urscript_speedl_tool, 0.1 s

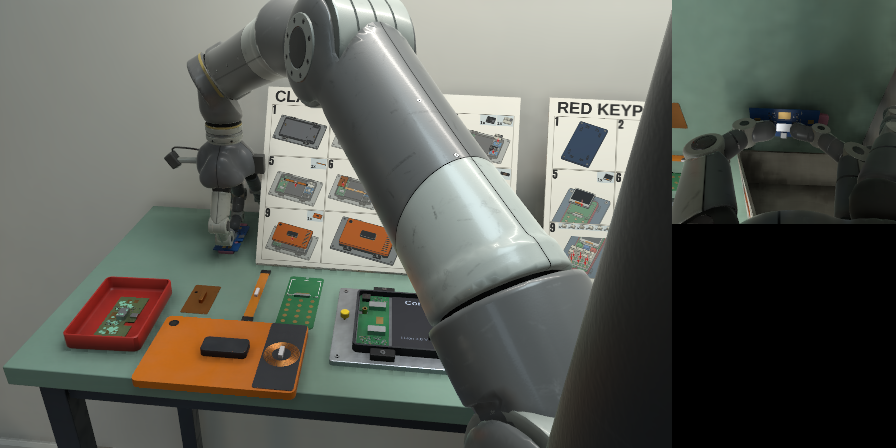R -176 458 848, 0 100 0, 9 0 100, 17, tips 0 -22 159, 30 125 157, 0 18 160, -30 123 159. Base. Camera 476, 1 46 89, 100 -2 0

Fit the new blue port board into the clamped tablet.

speedl(in_tool([0.000, 0.000, 0.000, 0.00, 0.00, 0.00]), a=5)
rq_move(240)
set_thumb([0.000, 0.014, -0.004])
set_index([0.000, 0.000, 0.000])
set_middle([0.000, -0.015, 0.000])
set_ring([0.000, 0.000, 0.000])
set_base([0.000, 0.000, 0.00])
